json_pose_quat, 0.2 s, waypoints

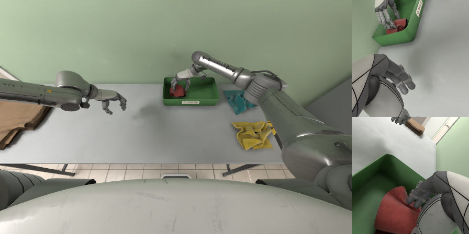R 721 -28 849, 0 11 -99, 0 99 11, 63, tips 12 11 134, 25 91 136, 6 91 136, -11 91 131. L 502 323 903, -9 10 -99, -63 76 14, 50, tips 13 -18 134, 25 -84 135, 7 -84 135, -12 -84 132. Base. Head 0 57. Camera 126 2 1423, 54 0 -84, 0 -100 0
{"right": {"position": [0.721, -0.028, 0.849], "rotation": [0.002, 0.001, -0.998, -0.057], "gripper": 0.063, "thumb": [0.012, 0.011, 0.134], "index": [0.025, 0.091, 0.136], "middle": [0.006, 0.091, 0.136], "ring": [-0.011, 0.091, 0.131]}, "left": {"position": [0.502, 0.323, 0.903], "rotation": [0.025, 0.338, -0.939, -0.063], "gripper": 0.050, "thumb": [0.013, -0.018, 0.134], "index": [0.025, -0.084, 0.135], "middle": [0.007, -0.084, 0.135], "ring": [-0.012, -0.084, 0.132]}, "base": [0.000, 0.000, 0.000], "head": [0.001, 0.999]}

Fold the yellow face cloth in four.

{"right": {"position": [0.721, -0.026, 0.864], "rotation": [0.002, 0.001, -0.999, -0.052], "ring": [-0.011, 0.091, 0.132]}, "left": {"gripper": 0.049, "thumb": [0.013, -0.018, 0.133], "index": [0.024, -0.084, 0.135], "middle": [0.007, -0.084, 0.136], "ring": [-0.012, -0.085, 0.132]}, "head": [0.002, 0.998]}
